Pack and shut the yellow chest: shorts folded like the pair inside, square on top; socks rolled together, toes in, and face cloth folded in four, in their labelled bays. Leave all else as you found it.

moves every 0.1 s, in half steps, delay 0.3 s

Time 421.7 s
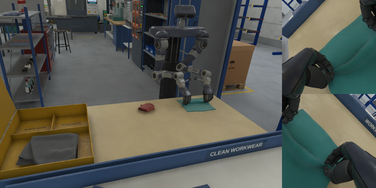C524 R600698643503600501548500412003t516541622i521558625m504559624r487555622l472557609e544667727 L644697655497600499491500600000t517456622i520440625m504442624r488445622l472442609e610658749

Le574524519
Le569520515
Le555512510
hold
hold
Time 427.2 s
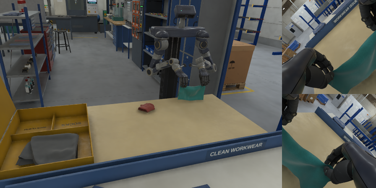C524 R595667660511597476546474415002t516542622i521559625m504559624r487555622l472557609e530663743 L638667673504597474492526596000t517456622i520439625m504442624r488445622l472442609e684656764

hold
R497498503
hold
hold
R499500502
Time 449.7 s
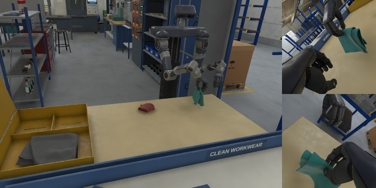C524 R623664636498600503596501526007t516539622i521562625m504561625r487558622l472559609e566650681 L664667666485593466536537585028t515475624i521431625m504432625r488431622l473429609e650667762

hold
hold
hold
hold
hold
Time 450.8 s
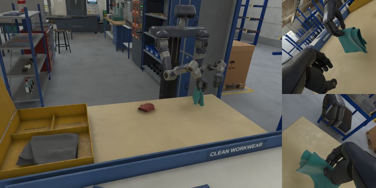C524 R623664636498600503596501526007t516539622i521562625m504561625r487558622l472559609e566650681 L664667666485593466536537585028t515475624i521431625m504432625r488431622l473429609e650667762

hold
R499496502 L497498503
R499488502e500488500 L497488503e496490499
R497474503e502474501 L499474502e496474499
R497460503e500462500 L499460502e504460501
R497450503e501456496 L497450503e521456510
R499446502e502454494 L497448503e526456512
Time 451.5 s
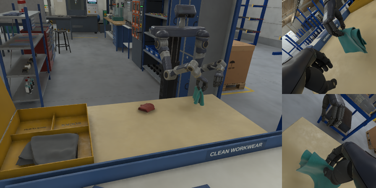C524 R623661636498600503597501526007t516539622i521562625m504561625r487558622l472559609e566647681 L664664666485593466536537585028t515475624i521431625m504432625r488431622l473429609e649664762

R499450502e503456497 L500452503e519458509
R499456502e501458498 L499458502e506458502
R499460502e500458500 L499462502e497460500
R499460502e500458500 L499460502e500460500
R499460502e500458500 L499458502e502458501
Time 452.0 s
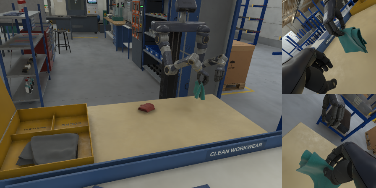C524 R623648636498600503596501526007t516539622i521562625m504561625r487558622l472559609e566635680 L664650667485593466536537585028t515475624i521431625m504432625r488431622l473429609e653652763

R499456502e500456500 L497456503e503458503
R499456502e500458500 L497458503e500458500
R499464502e499460502 L499466502e485460495
R499478502e497470503 L499480502e472470489
Le482486493
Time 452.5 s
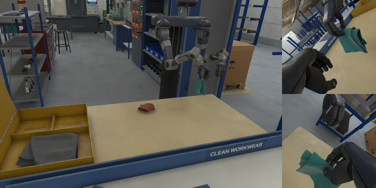C524 R623636636498600503596501526007t516539622i521562625m504561625r487558622l472559609e566624680 L664639666485593466536537585028t515475624i521431625m504432625r488431622l473429609e653641763

R497500503 Le499500502
hold
hold
hold
R483498504500506500500
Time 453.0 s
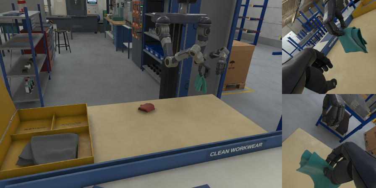C524 R623634636498600504596501526007t516539622i521562625m504561625r487558622l472559609e566620681 L664637666485593466536537585028t515475624i521431625m504432625r488431622l473429609e649637762

R471498506498512499500
R462498507498516499500
R459498507500518500500
R458498509500518500500
R458498509500518500500
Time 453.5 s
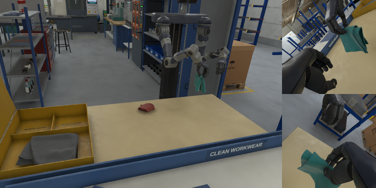C524 R618634637499600503598500519007t515539622i521561625m504561625r487558622l472559609e563623684 L664637666485593466536537585028t515475624i521431625m504432625r488431622l473429609e649637762

R454498507500520500500
R452500509498520499500
R448500511498522499500t502512496
R447498509500522500500
R445498511500522500500
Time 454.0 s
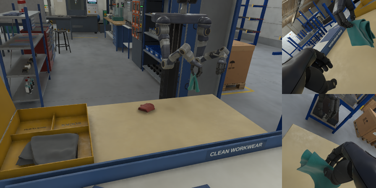C524 R606634639500600502600499501007t515539622i521561625m504561625r487558622l472559609e558628691 L664637666485593466536537585028t515475624i521431625m504432625r488431622l473429609e649637762

R445500511500524500500l500499500
R444500510500526500500i500491498r500499500
R441498510498526499500
R440498511497526500500
R440500511499524502500t502513495i500490497m501495498r500498500
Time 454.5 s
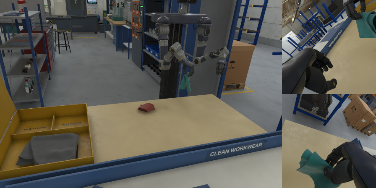C524 R591634642502600502597499478007t515540622i521561625m504562625r487558622l472558609e553633699 L664637666485593466536537585028t515475624i521431625m504432625r488431622l473429609e649637762

R441500510500524500500
R441500510500526500500m500495498
R440498511498526499500i499491497l500499500
R440498511498526499500
R441500513500526500500
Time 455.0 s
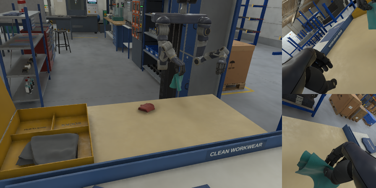C524 R575634644502600500589498455007t515539623i522560625m504561625r487556622l472558609e549635708 L663637666485593466536537585028t515475624i521431625m504432625r488431622l473429609e650637762

R443500511500526500500
R444500510499526502500
R445498511499524502500
R445498511498522499500
R448500511498522499500
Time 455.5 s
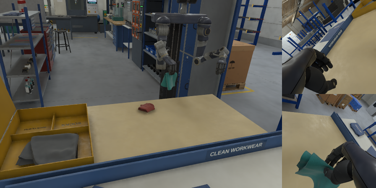C524 R559634647503600498575497434007t514539623i521560625m504561625r487556622l472557609e547637715 L663637666485593466536537585028t515475624i521431625m504432625r488431622l473429609e650637762

R451500510500522500500
R451500510500522500500
R454498507500520500500
R457498507500518500500
R461500508499518502500
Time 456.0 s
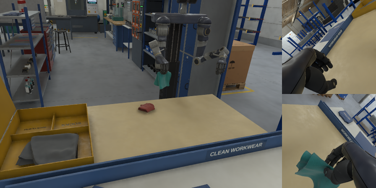C524 R545634649503600497559496420007t514539623i521560625m504561625r487556622l472557609e547637719 L663637666485593466536537585028t515475624i521431625m504432625r488431622l473429609e650637762

R462500510499518502500
R464498508498516499500
R469498508498514499500
R482500506
hold
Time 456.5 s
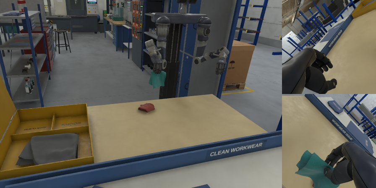C524 R534634651503600495545495411007t514539623i521560625m504561625r487556622l472557609e547637720 L663637666485593466536537585028t515475624i521431625m504432625r488431622l473429609e650637762

hold
hold
hold
hold
hold
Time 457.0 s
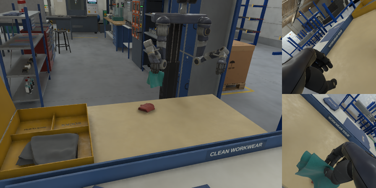C524 R531634651503600495542495409006t514539623i521560625m504561625r487556622l472557609e547637720 L663637666485593466536537585028t515475624i521431625m504432625r488431622l473429609e650637762

hold
hold
B500497500
B501493500
B502488500
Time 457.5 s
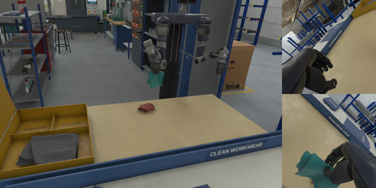C524 R531634651503600495542495409006t514539623i521560625m504561625r487556622l472557609e547637720 L663637666485593466536537585028t515475624i521431625m504432625r488431622l473429609e650637762

B502483500
B502479500
B503474500
B504470500
B504466500
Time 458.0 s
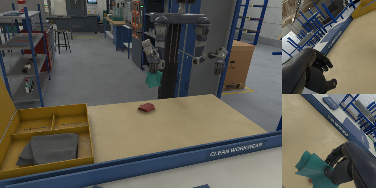C524 R525634648502600495542495409006t514539623i521560625m504561625r487556622l472557609e540637717 L657637663485593466536537585028t515475624i521431625m504432625r488431622l473429609e643637759

B504462500
B505458500
B505454500
R497500500 L496498502 B505451500
B506448500
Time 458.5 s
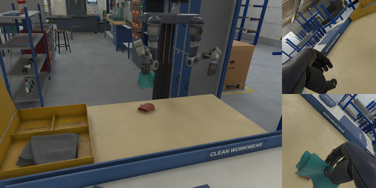C524 R507634641502600495542495409006t514539623i521560625m504561625r487556622l472557609e522637710 L639637656485593466536537585028t515475624i521431625m504432625r488431622l473429609e625637751

B507445500
B507442500
B507439500
B507437499
B507435499
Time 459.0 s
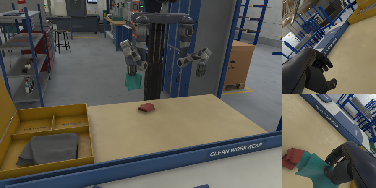C524 R480634629502600495542495409006t514539623i521560625m504561625r487556622l472557609e495637698 L612637644485593466536537585028t515475624i521431625m504432625r488431622l473429609e597637739

B508434500
B508432500
B508431500
B508431500
B508431500
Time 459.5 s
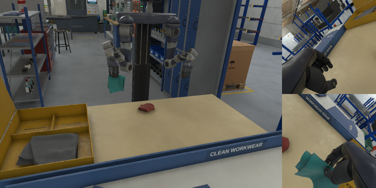C524 R446634614503600495542495409006t514539623i521560625m504561625r487556622l472557609e462637684 L578636630485593466536537585028t515475624i521431625m504432625r488431622l473429609e564637725

B508430500
B508430500
B508431500
B508432500
B508433500
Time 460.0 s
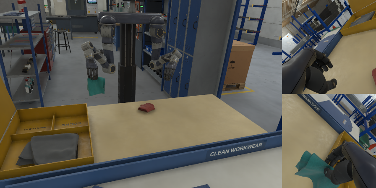C524 R410634599503600495542495409006t514539623i521560625m504561625r487556622l472557609e426637668 L542637614485593466536537585028t515475624i521431625m504432625r488431622l473429609e528637710

B507435500
B507437500
B507438500
B507441500
B506444500
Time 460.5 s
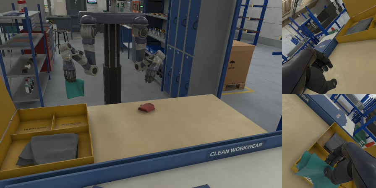C524 R376634584503600495542495409006t514539623i521560625m504561625r487556622l472557609e392637654 L508637599485593466536537585028t515475624i521431625m504432625r488431622l473429609e494637695

B506447500
B506449500
B506453500
B505457499
B504461499
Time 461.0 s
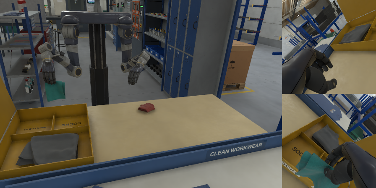C524 R347634572503600495542495409006t514539623i521560625m504561625r487556622l472557609e363637641 L479636587485593466536537585028t515475624i521431625m504432625r488431622l473429609e466637683

B504464500
B504468501
B503473500
B502478500
B502482500
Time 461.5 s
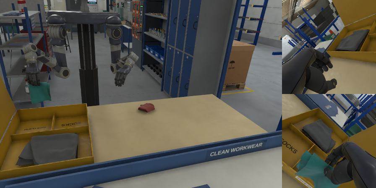C524 R328634564503600495542495409006t514539623i521560625m504561625r487556622l472557609e344637633 L460636579485593466537537585028t515475624i521431625m504432625r488431622l473429609e446637674

B502486500
B501491500
hold
hold
hold
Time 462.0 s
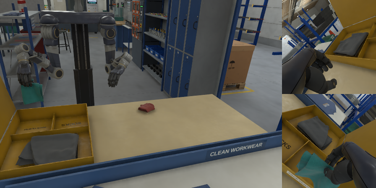C524 R319634560503600495542495409006t514539623i521560625m504561625r487556622l472557609e335637630 L451636575485593466537537585028t515475624i521431625m504432625r488431622l473429609e438637671

hold
hold
hold
hold
hold
